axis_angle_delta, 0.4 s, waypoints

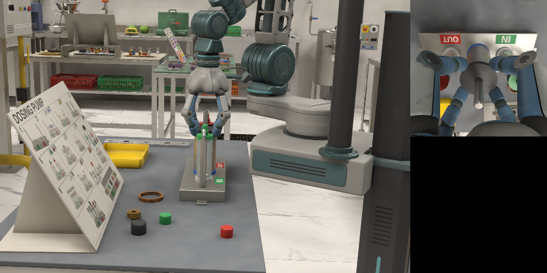R 291 159 150, 0 0 -100, 28 96 0, 53, tips 0 -35 157, 35 0 157, 0 37 157, -37 0 157. Base. Camera -407 1343 463, 49 -84 -24, -86 -51 3

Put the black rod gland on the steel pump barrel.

position: 0.0 0.0 0.0; gripper: 6.5; thumb: 0.0 -0.7 0.0; index: 0.8 0.0 0.0; middle: 0.0 0.5 0.0; ring: -0.6 0.0 0.0
base: 0.0 0.0 0.0
